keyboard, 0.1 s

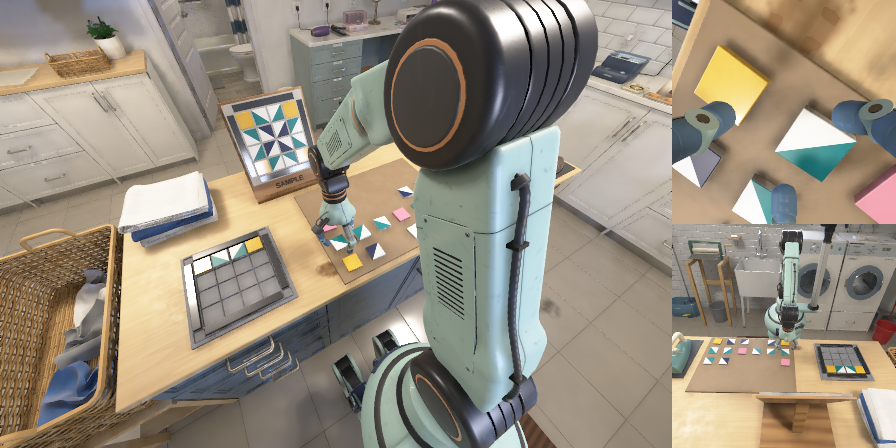R 17 547 357, 13 97 -22, -48 26 84, 66, tips 0 -41 147, 36 20 147, -36 21 147. Base. Camera 601, 0 79 61, 100 0 0

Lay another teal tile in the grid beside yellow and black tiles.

> d1 f5 w1 x1
